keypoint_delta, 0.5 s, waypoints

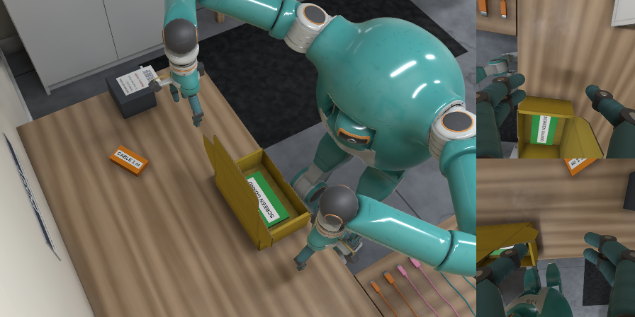R -103 944 753, 0 100 1, -48 -1 88, 73, tips 0 -46 145, 12 44 147, -12 45 147. L 199 1036 417, 0 100 0, -81 -1 -58, 78, tips 0 48 146, 12 -47 146, -12 -47 147. Base. Camera 1199, 2 84 54, 100 -2 0

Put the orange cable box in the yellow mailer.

R407573510449501484549501516t500500500i500500500m500501500 L500500500496500497504500503t500500500i500500500m500500500
